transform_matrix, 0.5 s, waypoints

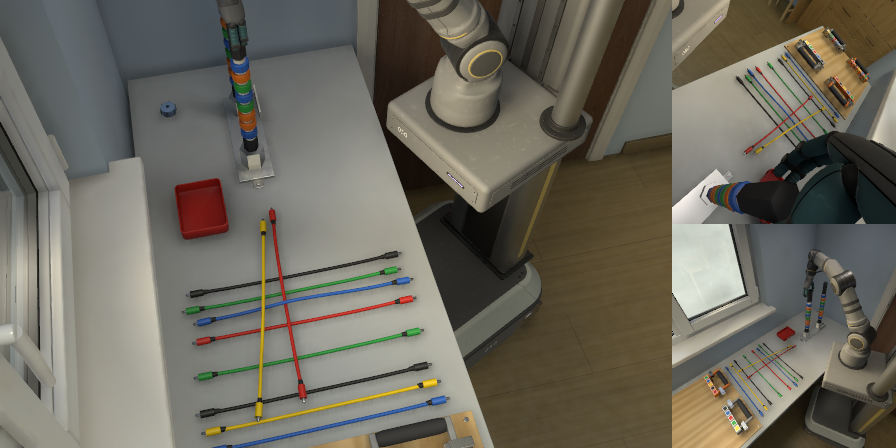R 392 -289 393, -13 -32 -94, 36 87 -35, 44, tips 12 10 104, 20 67 105, 5 67 105. Base. Camera 915 683 1344, -35 -45 -82, -79 61 0
matrix: -0.924 0.361 -0.128 0.392 0.383 0.866 -0.323 -0.289 -0.006 -0.348 -0.938 0.393; gripper: 0.044; thumb: 0.012 0.010 0.104; index: 0.020 0.067 0.105; middle: 0.005 0.067 0.105
base: 0.000 0.000 0.000

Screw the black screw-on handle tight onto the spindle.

matrix: -0.979 -0.190 0.069 0.392 -0.202 0.920 -0.337 -0.289 0.000 -0.344 -0.939 0.393; gripper: 0.028; thumb: 0.013 0.018 0.104; index: 0.020 0.058 0.105; middle: 0.005 0.058 0.105
